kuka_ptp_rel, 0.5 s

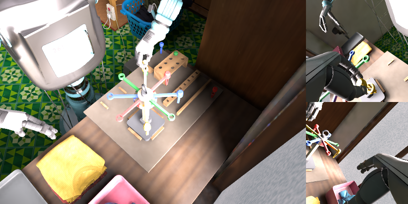R joints 58 86 -33 124 101 -50 -3, 447 -282 353, 26 22 -94, 72 61 34, 96, tips 15 -12 123, 21 106 124, 4 106 125. L joints 93 57 -72 112 113 -72 -31, 416 169 294, -1 0 -100, -8 100 0, 14, tips 15 -31 125, 21 -62 126, 4 -60 125. Torso joints 320. Base. Camera 879 -238 991, -37 37 -85, 68 73 2

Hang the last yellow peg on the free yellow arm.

R: PTP_REL {A1 0.05, A2 -0.18, A3 0.01, A4 -0.12, A5 -0.08, A6 -0.15, A7 0.01}
L: PTP_REL {A1 -3.64, A2 0.59, A3 -1.16, A4 0.85, A5 -2.67, A6 2.90, A7 -1.53}
L: GRIP(0.2)
